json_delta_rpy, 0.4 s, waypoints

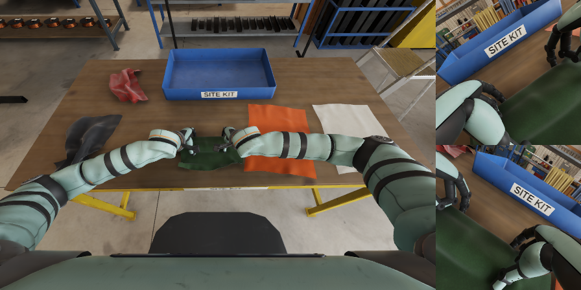R 433 -21 11, 0 28 -96, 100 1 0, 35, tips 9 10 103, 13 77 100, 5 37 62. L 432 89 10, 2 -27 -96, -100 -1 -2, 42, tips 13 -1 99, 13 -76 100, 5 -37 63. Base. Head 0 55. Camera 98 0 557, 52 0 -86, 0 -100 0

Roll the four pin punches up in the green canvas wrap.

{"right": {"position": {"x": -4.3, "y": -0.3, "z": -1.7}, "grip": 0.24, "thumb": {"thumb_x": 4.1, "thumb_y": 11.2, "thumb_z": 2.2}, "index": {"index_x": 1.0, "index_y": -21.7, "index_z": -3.7}, "middle": {"middle_x": 0.0, "middle_y": -0.1, "middle_z": -3.0}}, "left": {"position": {"x": -5.5, "y": -0.8, "z": -1.5}, "rotation": {"roll": 0.0, "pitch": 0.2, "yaw": 0.0}, "grip": 0.26, "thumb": {"thumb_x": -0.2, "thumb_y": -18.3, "thumb_z": -2.9}, "index": {"index_x": 1.1, "index_y": 16.5, "index_z": -3.0}, "middle": {"middle_x": 0.0, "middle_y": -0.1, "middle_z": -4.0}}, "base": {"forward": 0.0, "left": 0.2, "turn_left": 0.0}}
